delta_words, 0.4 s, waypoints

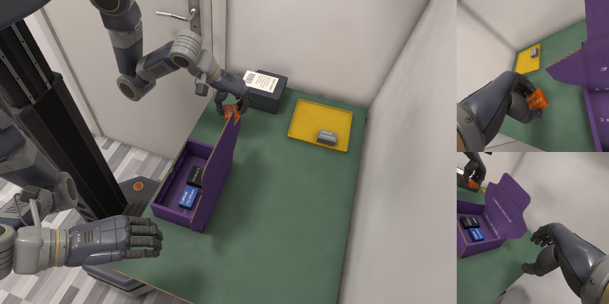R -160 595 214, 40 91 12, 87 -42 26, 54, tips 15 12 125, 21 81 125, 4 81 125, -13 82 122, -28 84 109. L 26 661 627, 1 100 0, -99 1 -12, 37, tips 15 -18 124, 21 -70 125, 4 -70 125, -12 -69 121, -28 -68 109. Base. Camera 1605, 2 81 59, 100 -2 0

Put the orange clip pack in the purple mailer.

R right 0 tipaway 0 close 1t500500500i500501500m500500500r500500500l500499500 L left 87 down 2 near 75 cw 20 tipleft 1 close 14t501490499i500507499m500502500r500502499l500500500 B499500500
